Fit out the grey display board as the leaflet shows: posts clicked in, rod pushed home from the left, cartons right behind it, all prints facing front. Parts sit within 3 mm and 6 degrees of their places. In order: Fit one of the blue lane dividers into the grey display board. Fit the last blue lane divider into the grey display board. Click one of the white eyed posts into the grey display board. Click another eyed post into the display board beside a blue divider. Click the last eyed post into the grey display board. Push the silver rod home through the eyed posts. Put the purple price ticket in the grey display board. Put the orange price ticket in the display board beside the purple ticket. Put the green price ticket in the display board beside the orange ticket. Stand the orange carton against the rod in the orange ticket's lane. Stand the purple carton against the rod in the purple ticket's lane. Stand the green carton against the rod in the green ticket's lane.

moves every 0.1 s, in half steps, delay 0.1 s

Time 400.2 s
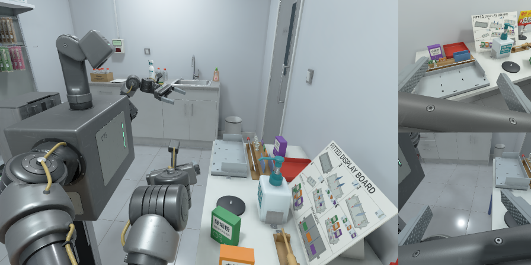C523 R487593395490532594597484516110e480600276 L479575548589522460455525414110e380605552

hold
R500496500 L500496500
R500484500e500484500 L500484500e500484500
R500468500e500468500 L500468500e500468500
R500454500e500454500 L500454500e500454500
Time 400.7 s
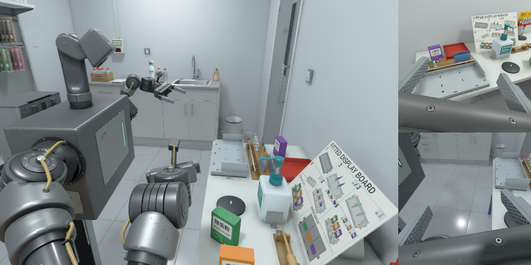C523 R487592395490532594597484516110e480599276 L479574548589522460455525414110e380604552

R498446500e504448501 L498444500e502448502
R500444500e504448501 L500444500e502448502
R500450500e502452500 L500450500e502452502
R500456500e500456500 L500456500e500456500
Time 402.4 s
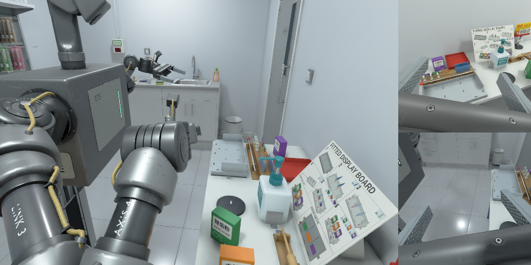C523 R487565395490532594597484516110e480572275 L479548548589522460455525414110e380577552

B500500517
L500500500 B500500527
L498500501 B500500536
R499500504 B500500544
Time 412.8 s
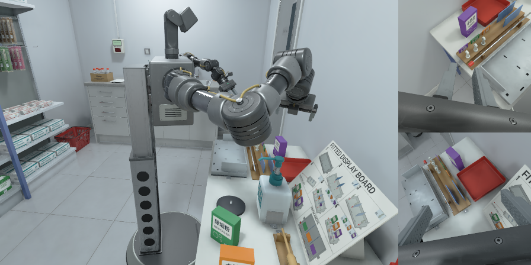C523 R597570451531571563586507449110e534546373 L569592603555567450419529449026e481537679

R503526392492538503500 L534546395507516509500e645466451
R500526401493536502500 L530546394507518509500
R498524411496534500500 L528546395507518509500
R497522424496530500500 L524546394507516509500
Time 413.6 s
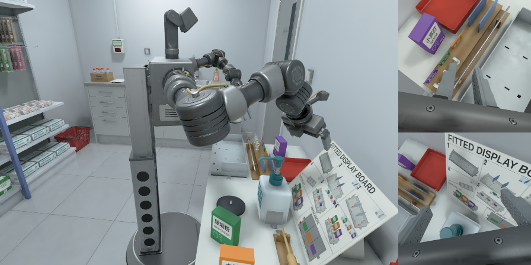C523 R598579417553575539556504417110e508542364 L580610562534578447407521471026e536530652

R500514451499524497500 L514544392507518509500e581514390
R502516456499524497500 L513546394507518509500
R503516460499524497500 L513544394507518509500
R503510465499524497500 L514542392505518508500
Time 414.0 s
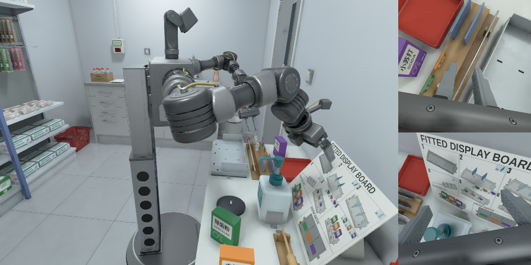C523 R598583407560575528541502409110e501540362 L583620540522583448402516484026e553533629

R502510468500524496500 L513546395505518510500
R503508475500524496500 L514546398504520512500
R503506480500524496500 L513546400506522513500
R503504486500520496500 L513544417505522510500
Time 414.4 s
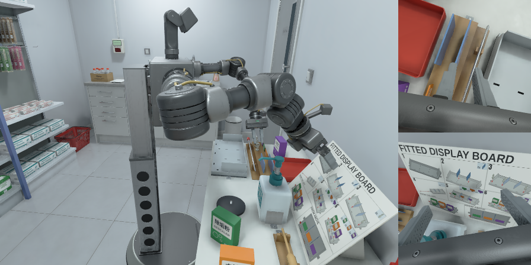C523 R598585400566573516522501403110e498539362 L586630515506586450400507500026e563540605

R502502490500516496500 L510538435503518510500
L512532458502512507500
L511530472
L509518488500502500500
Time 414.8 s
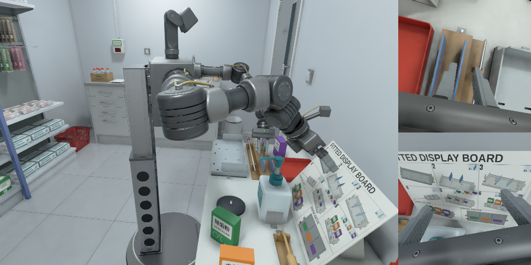C523 R599586398569572509513500401110e497538362 L589638502494587452401500512026e565547586

hold
L502500501
hold
L500502500
L500512500
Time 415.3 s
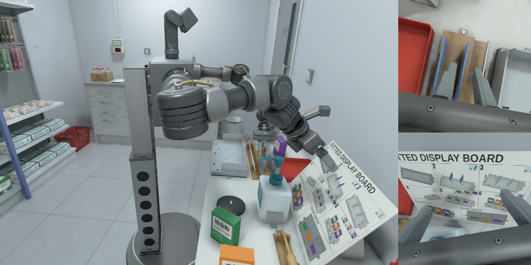C523 R599586398569572509514500401110e497539362 L589640501494587452401500512026e565549583

L500524500
L500536500
L500540500
L499538502
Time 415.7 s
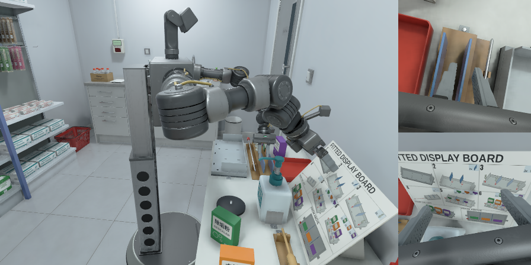C523 R599586398569572510514500401110e497539362 L590645501494587452401500512026e565552582

L499530502
L500518500
L500506500
hold
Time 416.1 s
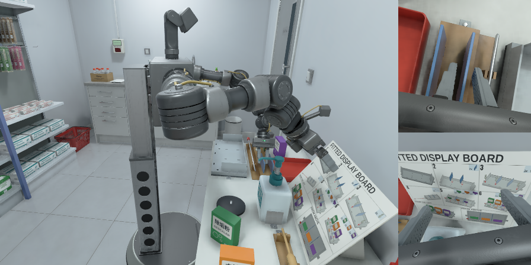C523 R599586398569572510514500401110e497539362 L590650501494587452401500512026e564556581

L499500502500498500474
hold
L500500500500500500500
hold
hold
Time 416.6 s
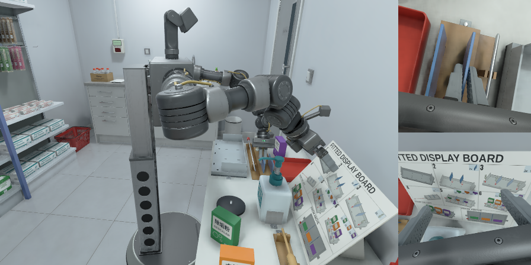C523 R599586398569572510514500401110e497539362 L589650501494587452401500512004e564557581

hold
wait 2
L500484500
L500468500
L497462501502496501500
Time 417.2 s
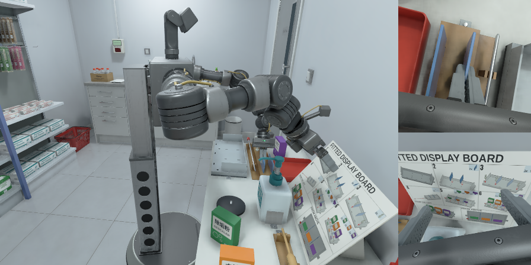C523 R599586398569572510514500401110e497539362 L589650501494587452401500512003e564556581

L490466503504490501500e504468506
L483464504506482502500
L479460505507474503500
L477464510507470503500
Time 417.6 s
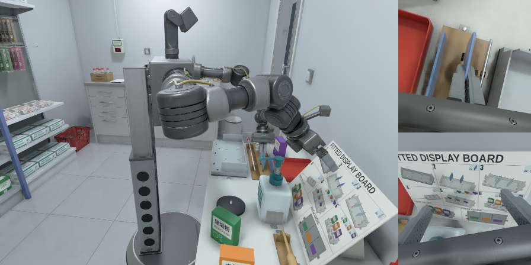C523 R599586398569572510514500401110e497538362 L588642502497588453400499505003e565549583

L477466515507466503500
L473472526507464503500
L473478537508464501500
L472486545508466501500
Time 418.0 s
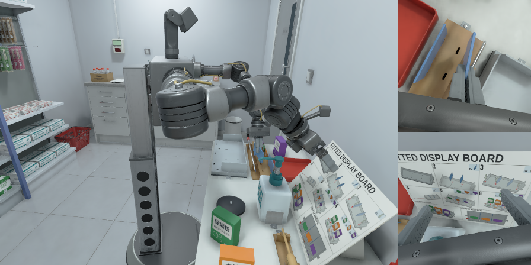C523 R599586398569572510514500401110e497538362 L584636504504590458401498485003e565544587

L472492551506466502500
L473496552504466501500
L475498553504466500500
L473500554504464500500
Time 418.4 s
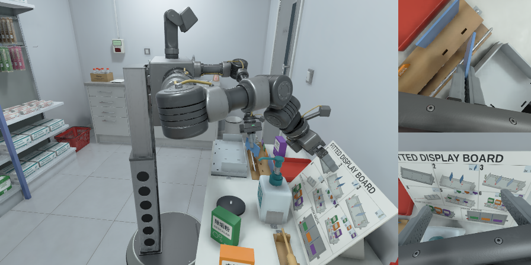C523 R599586398569572510514500401110e497538362 L578633513514592464408498460003e565542595

L471500558503462499500e498490523
L471500559503462499500e497486520
L472498562501462496500
L472500560501462496500
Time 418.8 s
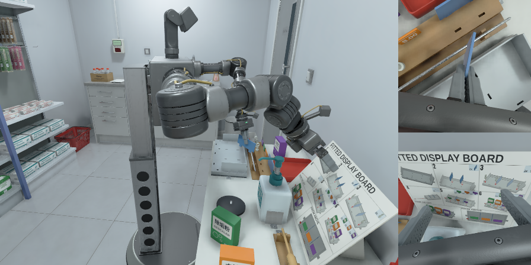C523 R599586398569572510514500401110e497538362 L572633526524593472424500435003e564540600

L473498558500460496500
L474498556500462496500
L475498555500466496500
L477500547499472497500
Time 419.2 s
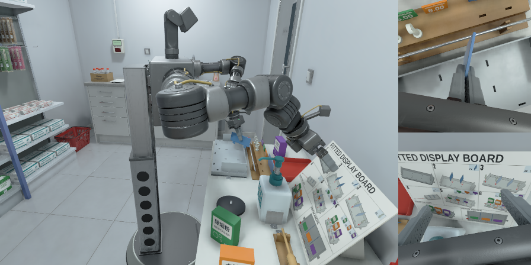C523 R599586398569572510514500401110e497538362 L566633538534592479444502417003e563538602

L476502544499474497500
L478506545498472495500
L479508543497468492500
L484512530497468492500
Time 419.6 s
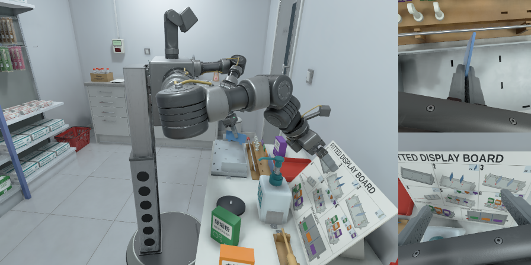C523 R599586398569572510514500401110e497538362 L561633548540591485462502408003e563537601

L492516516496470494500
L498524506498474495500e508512430
L500530500498480495500e505518438
L501532498499488497500
